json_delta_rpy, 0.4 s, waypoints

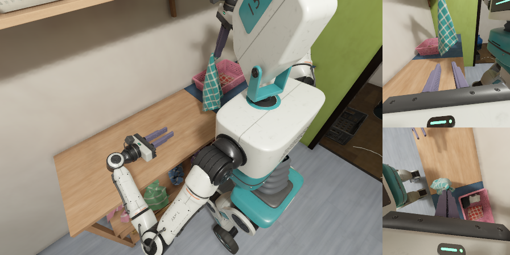R 379 -126 417, 19 19 -96, 89 -45 9, 2. L 371 208 173, 11 -96 -24, -99 -11 -1, 33. Base. Camera -118 419 773, 54 -38 -75, -66 -75 -9

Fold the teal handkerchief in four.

{"right": {"position": {"x": -1.3, "y": 31.5, "z": 0.0}, "rotation": {"roll": -2.1, "pitch": -1.3, "yaw": 13.2}, "grip": 0.00}, "left": {"position": {"x": 0.0, "y": -0.1, "z": 0.0}}}
